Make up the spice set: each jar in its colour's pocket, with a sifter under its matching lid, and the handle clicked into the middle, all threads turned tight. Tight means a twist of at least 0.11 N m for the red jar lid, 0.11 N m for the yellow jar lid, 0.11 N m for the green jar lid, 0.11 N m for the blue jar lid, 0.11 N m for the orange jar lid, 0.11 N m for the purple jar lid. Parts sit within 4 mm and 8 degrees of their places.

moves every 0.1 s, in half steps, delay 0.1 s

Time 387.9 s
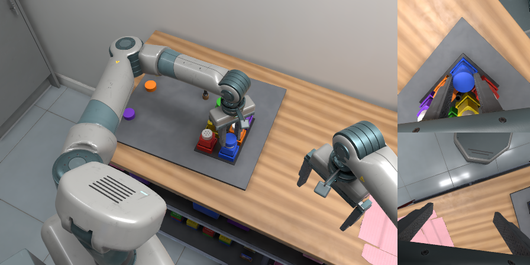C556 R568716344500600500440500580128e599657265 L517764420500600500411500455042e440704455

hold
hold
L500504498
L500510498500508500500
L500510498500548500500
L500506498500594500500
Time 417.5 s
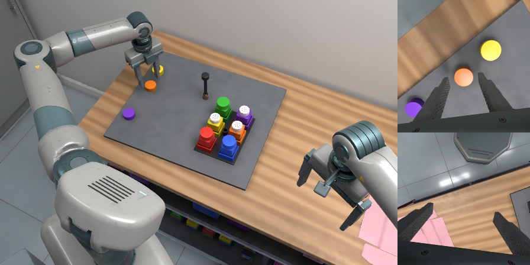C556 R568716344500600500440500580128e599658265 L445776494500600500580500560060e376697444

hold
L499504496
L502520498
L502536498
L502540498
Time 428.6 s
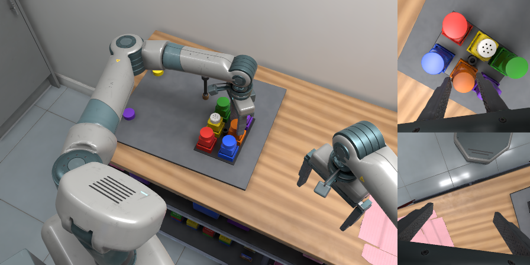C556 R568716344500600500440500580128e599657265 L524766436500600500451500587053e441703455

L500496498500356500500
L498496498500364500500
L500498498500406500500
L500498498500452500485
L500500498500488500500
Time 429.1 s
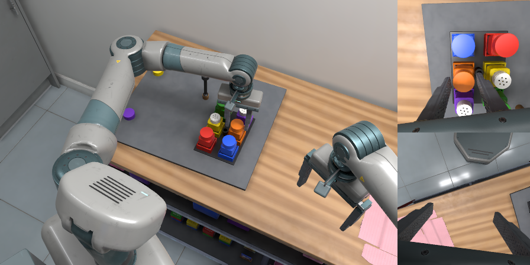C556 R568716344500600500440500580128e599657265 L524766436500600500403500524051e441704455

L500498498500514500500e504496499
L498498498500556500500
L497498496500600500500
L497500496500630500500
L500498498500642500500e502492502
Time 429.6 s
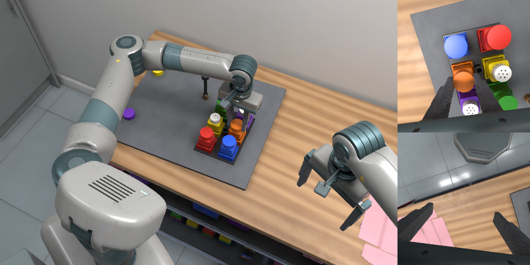C556 R568716344500600500440500580128e599657265 L524766436500600500417500556042e441703455

L500498498500644500500
L500498498500644500500
L500498498502644500500
L498498498502646500500e506496499
L498498498502646500500
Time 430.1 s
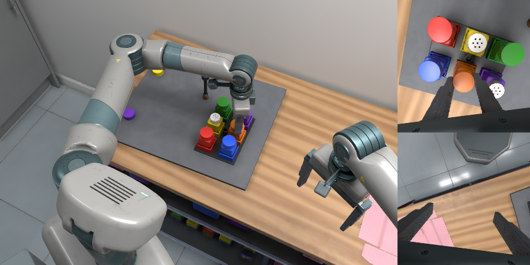C556 R568716344500600500440500580128e599658265 L524766435500600500507500600042e441702455

L498498498500646500500
L500500498500644500500
L500498498500644500500e506496499
L500498498500646500500
L500498498500646500500
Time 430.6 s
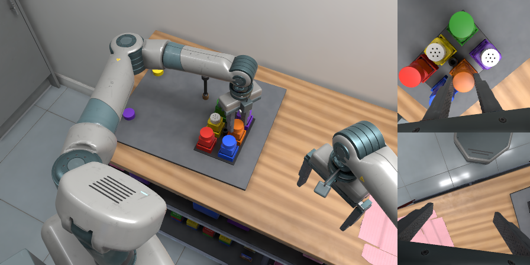C556 R568716344500600500440500580128e599657265 L524766435500600500595500532042e441701455

L500500498500646500500
L500500498500646500500e502492502
L500498498500646500500
L500498498500644498500
L500498498500644498500
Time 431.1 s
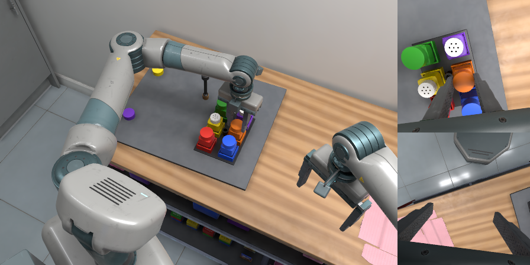C556 R568717344500600500440500580128e599658265 L524767435500600500574500432042e441700455

L500498498500644500500
L500498498500632500500e504496499
L500498498500590500500
hold
hold
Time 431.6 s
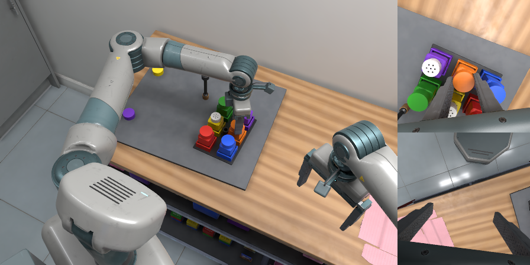C556 R568716344500600500440500580128e599658265 L524767436500600500505500400042e441699455

hold
hold
L500498498500504500511
hold
hold
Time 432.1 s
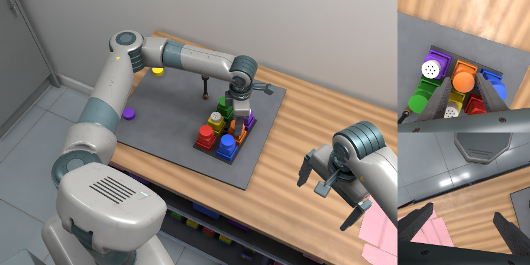C556 R568716344500600500440500580128e599658265 L524767436500600500502500400053e441699455

hold
L498492498
L498474498
L492452500500496500507
L474428505500486500500
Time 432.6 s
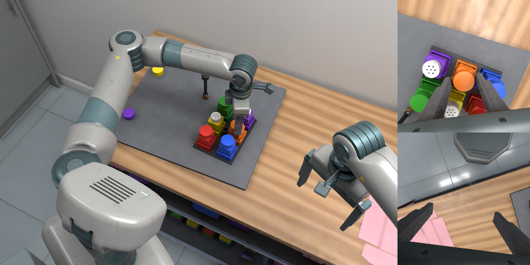C556 R568716344500600500440500580128e599658265 L524764436500600500502500400058e441698455

L445422510500472500500
L404434522500450500500
L369460531500430500500
L346490537500416500500e346494494
L338510539500408500500e336498484
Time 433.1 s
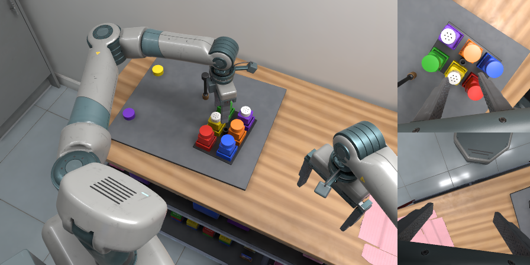C556 R568716344500600500440500580128e599658265 L504752441501600500538500408060e420693456

L336528539500406500500
L338536539498404502500
L338544537498406502500
L340548536500406502500
L342552536500406502500
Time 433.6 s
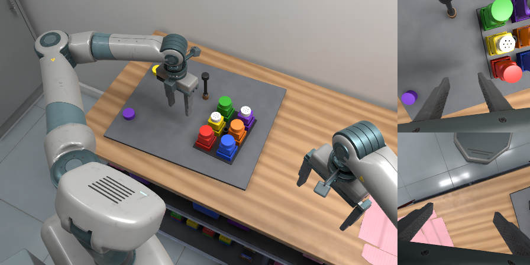C556 R567716344500600500440500580128e599658265 L470760450501600500589499454060e384695447

L344554536500404502500
L346554537500406500500
L354552536500410500500
L369546531500422500500
L393536524500436502500e435494445
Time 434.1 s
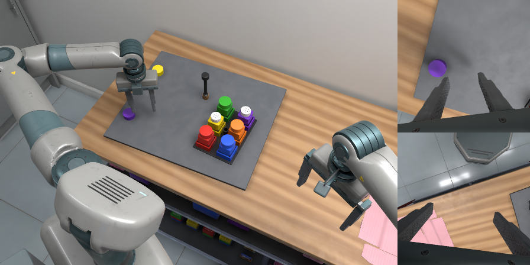C556 R567716344500600500440500580128e599658265 L438772458501600499598499520060e358692431

L422524517502454502500
L451514511502470502500
L474504505
L490500500500494500500
hold
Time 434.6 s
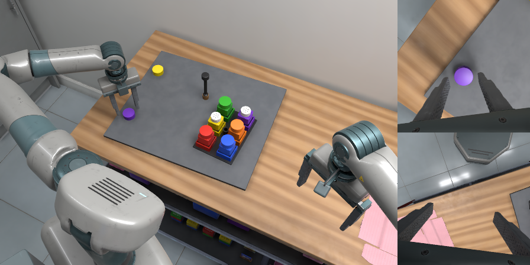C556 R568716344500600500440500580128e599658265 L427776461500600500591500541060e351692425

hold
L502516498
L502534500
L502542500
L502536500
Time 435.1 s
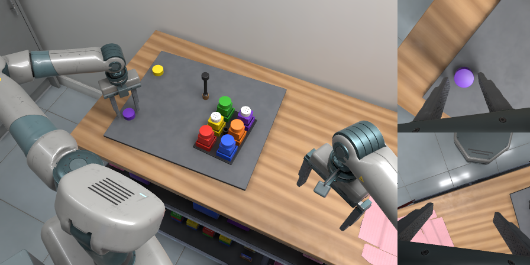C556 R567716344500600500440500580128e599658265 L427781461500600500591500541060e352692426

L500520498
hold
hold
L500498498500500500478
hold
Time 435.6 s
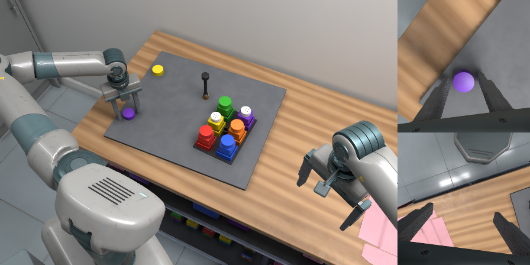C556 R567716344500600500440500580128e599658265 L427783461500600500591500541060e353692427

hold
hold
L502496498
L502486498
L506472497500498500500
L522454496500486500500
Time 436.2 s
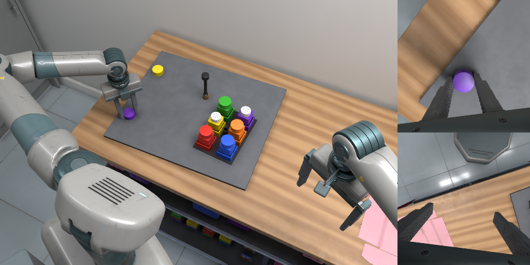C556 R568716344500600500440500580128e599658265 L428783461500600500591500541043e353692427

L546444493500470500500
L578438491500444502500
L603438487500420502500
L615444486500400502500
L615450486500388500500e590510565
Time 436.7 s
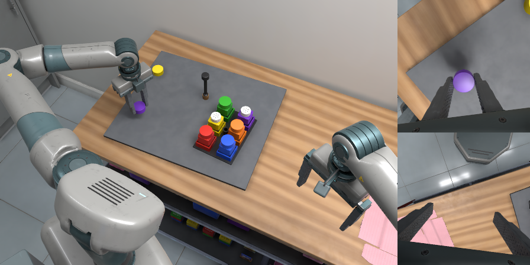C556 R568716344500600500440500580128e599658265 L444770460500600500566500575043e363694435

L612458487502382500500e593506562
Re500496502 L612462487502382498500e596500557
L611468485500380500500
L615470486500380500500
L617472486500378500500
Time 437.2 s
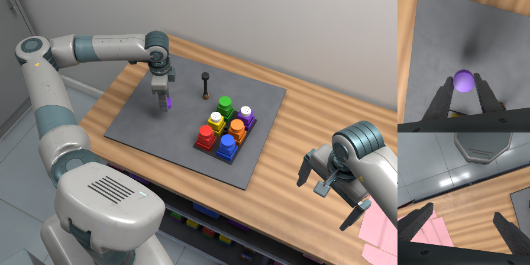C556 R567716344500600500440500580128e599657265 L468762457500600500485500599043e383695447

L619474486502378500500
L619478486502376498500
L621480485502374498500e624496532
L623484485500372498500e625494525
L626486486500370500500e632492520
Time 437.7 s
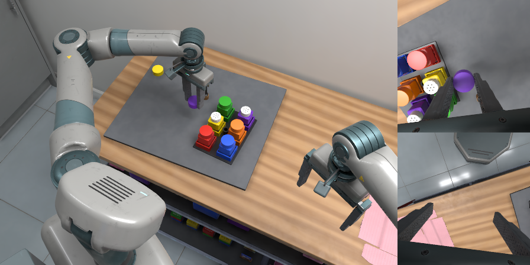C556 R567716344500600500440500580128e599657265 L493758455500600500413500549043e409695455

L630490486500368498500
L630496486502368500500
L628500486502370498500
L617504486502380500500
L599506487502398498500e602500491
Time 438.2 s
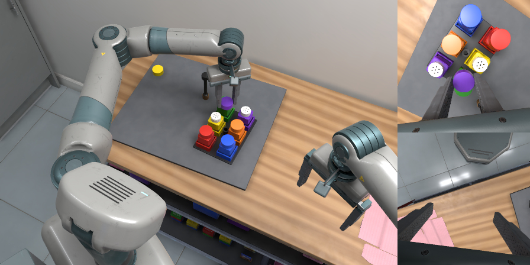C556 R568716344500600500440500580128e599657265 L521758452499600499410499457043e436695456

L577508489502418498500e580498491
Re502506502 L551506492502442498500e553502492
L531504494502464498500
hold
hold
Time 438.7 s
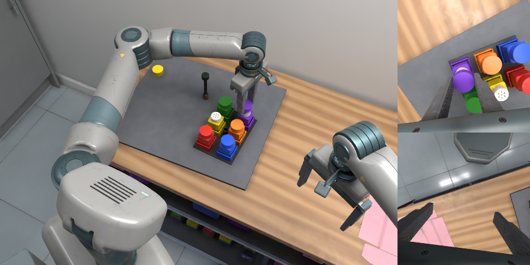C556 R568716344500600500440500580128e599657265 L532759451500600500435500424043e447695454

L500498498500498500500
hold
hold
L500506498
L497516496
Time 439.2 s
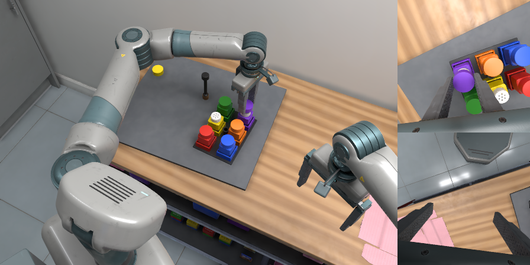C556 R568716344500600500440500580128e599658265 L532760451500600500436500423043e447695454

L497524496
L497524496
L500516498
hold
hold
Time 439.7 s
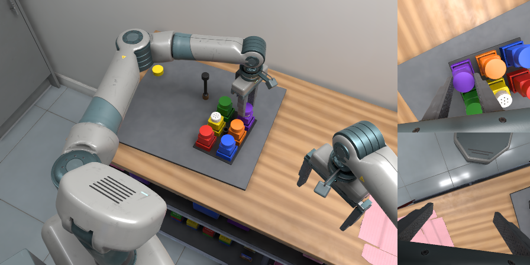C556 R567716344500600500440500580128e599657265 L532763451501600500436500423043e447697454

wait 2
L498496498
L500492498
L500496498
L500504498
hold
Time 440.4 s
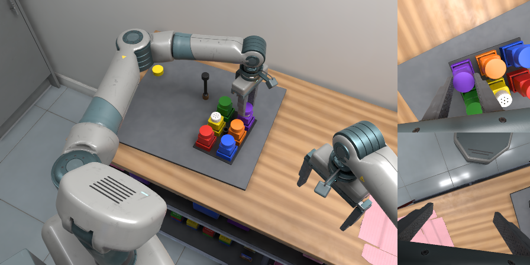C556 R568717344500600500440500580128e599658265 L532763451500600500436500423043e447697454

L498504498
hold
hold
hold
L500504498
L500510498500508500500
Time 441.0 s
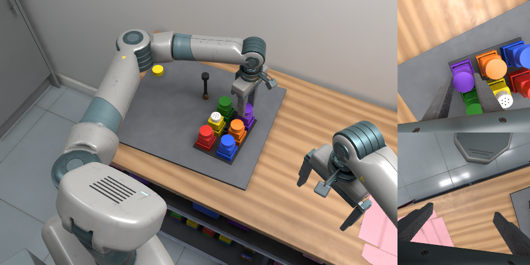C556 R568716344500600500440500580128e599658265 L532764451500600500436500423043e447698454

L500510498500548500500
L500506498500594500500e508502499
L500502498500628500500
L500502498500642500500
L500502498500646500500e506498499
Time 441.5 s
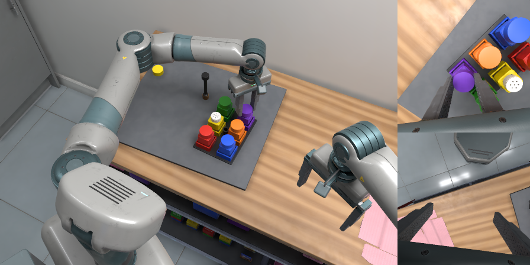C556 R568716344500600500440500580128e599657265 L532766451500600500406500466043e447698454

L500502498500646500500
L500502498500646500500
L500502498500646500500
L500502498500648500500e504496499
L500502498500648500500
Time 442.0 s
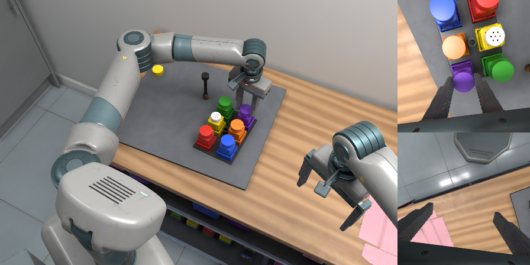C556 R568716344500600500440500580128e599658265 L532766451500600500432500574043e447698454

L500502498500646500500
L500502498500646500500
L500502498500646500500e506502499
L500502498500646500500
L498502498500646500500
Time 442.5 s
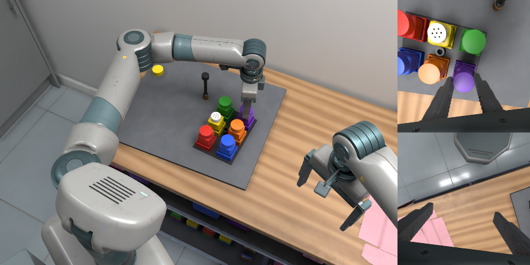C556 R568716344500600500440500580128e599658265 L532766451500600500532500595043e447697454

L498502498500646500500e502498500
L498502498500648500500
L500502498500648500500
L500502498500648500500
L500502498500646500500e506502499
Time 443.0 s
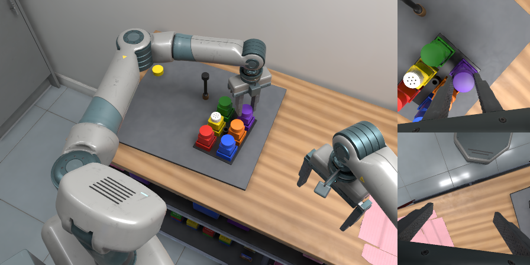C556 R568716344500600500440500580128e599658265 L532766451500600500596500528043e447697454

L500502498500646500500
L498502498500646500500
L498502498500646500500e504500499
L498502498500646500500
L498502498500644500500
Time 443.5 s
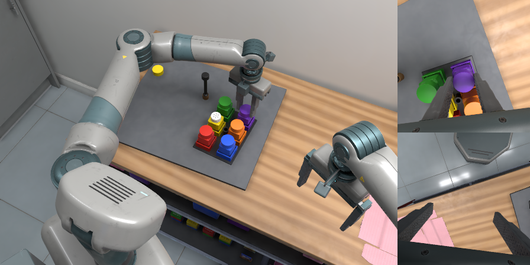C556 R568716344500600500440500580128e599657265 L532766451500600500571500429043e447697454

L498502498500608500500
L498502498500562500500
hold
hold
hold
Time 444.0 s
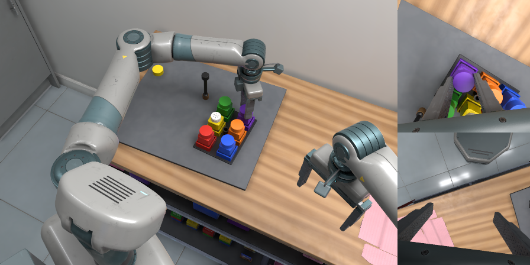C556 R568716344500600500440500580128e599657265 L532766451500600500520500402043e447697454

L500498498
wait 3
L498498498500500500510
L498500498500498500500
L498500498500488500500
L500500498500448500500
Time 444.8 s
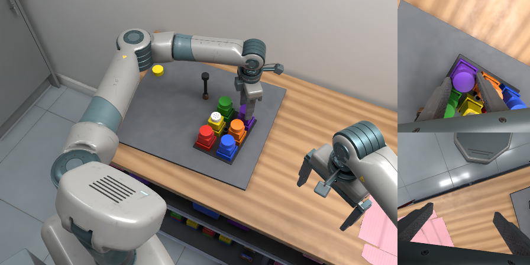C556 R568716344500600500440500580128e599657265 L532766451500600500520500402053e447697454

L499498496502406500500
L499498496502374500500e508504499
L499498496500360500500
L500498498500356500500
L500498498500356500500e508502499
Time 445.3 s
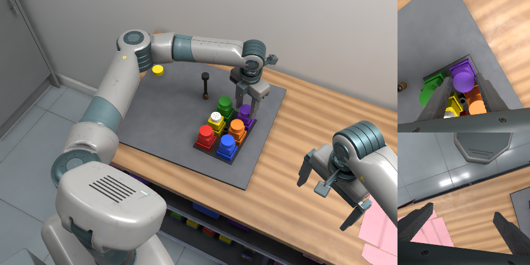C556 R568716344500600500440500580128e599657265 L532766451500600500581500442053e447698454

L500498498500356500500
L500496498500356500500
L498496498500356500500
L498498498502356500500e506502499
L500498498502356500500
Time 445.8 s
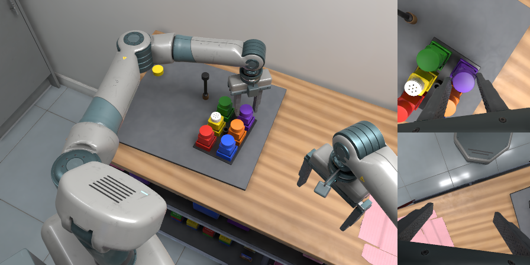C556 R568716344500600500440500580128e599657265 L532766451500600500591500542053e447699454

L500498498500356500500
L500496498500354500500e508502499
L500498498500354500500
L500498498500356500500
L499498496500356500500e508502499
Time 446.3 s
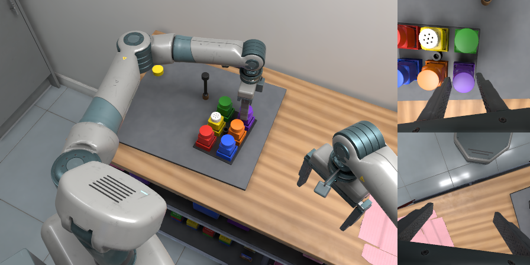C556 R568716344500600500440500580128e599657265 L532766451500600500507500600053e447699454

L497498496500356500500
L498496498500356500500
L498498498500356500500
L500498498500356500500e508502499
L500498498500366500500
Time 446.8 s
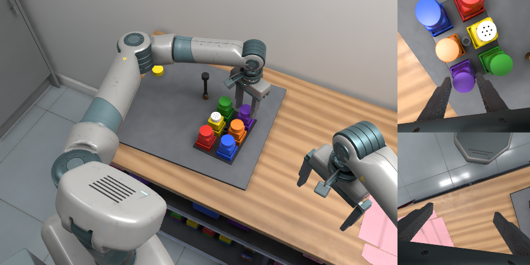C556 R568716344500600500440500580128e599657265 L532766451500600500417500555053e447700454

L500496498500406500500
L500496498500452500485
L498498498500488500500
L500500498500514500500
L498500498500556500500
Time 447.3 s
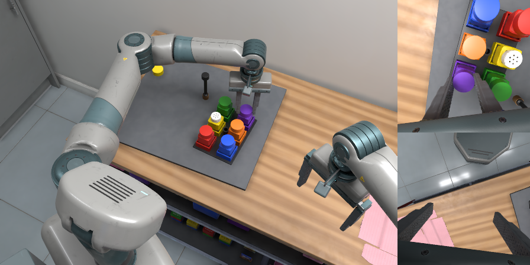C556 R568716344500600500440500580128e599657265 L532766451500600500400500507042e447700454

L499498496500598500500
L499498496500628500500e506500499
L500500498500640500500
L498500498500644500500
L498500498500644500500e502496500
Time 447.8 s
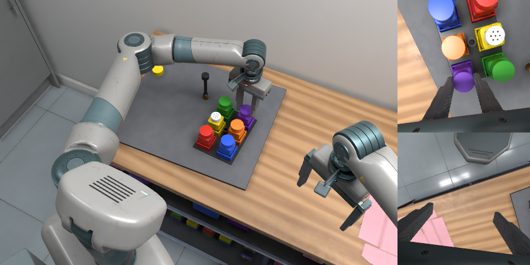C556 R568716344500600500440500580128e599657265 L532766451500600500433500574042e447700454

L498500498500644500500
L498498498500644500500
L500500498500644500500
L500500498500644500500e506498499
L500500498500644500500
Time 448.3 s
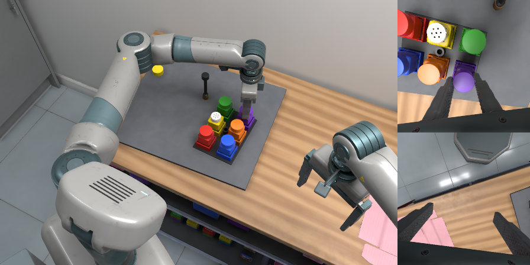C556 R568717344500600500440500580128e599657265 L532766451500600500522500598042e447699454

L498500498500644500500
L498500498500644500500e504498499
L498500498500644500500
L498500498500644500500
L498500498500644502500e508496499
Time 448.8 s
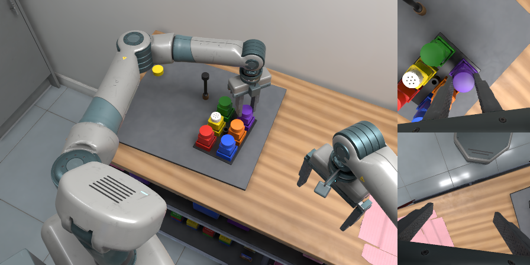C556 R568716344500600500440500580128e599657265 L532767451500600500598500519042e447698454

L498500498500644502500
L498500498500644502500
L498500498500646500500
L498500498500646500500e504496499
L498498498500630500500
